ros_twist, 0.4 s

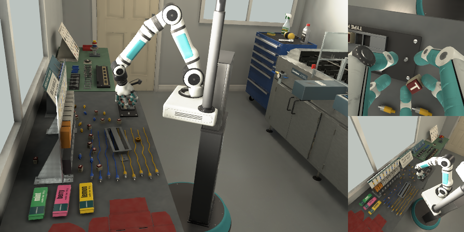R 423 38 94, -12 -35 -93, 29 88 -37, 48, tips 0 -32 147, 30 -10 146, 19 26 147, -19 25 147, -30 -10 146. Base. Camera -221 1751 883, 19 -89 -42, -97 -24 8

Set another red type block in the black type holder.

twist: {linear: {x: 0.038, y: -0.125, z: -0.001}, angular: {x: -0.01, y: 0.00, z: -1.77}}
gripper: {position: 0.046}
thumb: {thumb_x: 0.000, thumb_y: 0.000, thumb_z: 0.000}
index: {index_x: 0.000, index_y: 0.000, index_z: 0.000}
middle: {middle_x: 0.000, middle_y: 0.000, middle_z: 0.000}
ring: {ring_x: 0.000, ring_y: 0.000, ring_z: 0.000}
little: {little_x: 0.000, little_y: 0.000, little_z: 0.000}
cmd_vel: {linear: {x: 0.000, y: 0.000}, angular: {z: 0.000}}
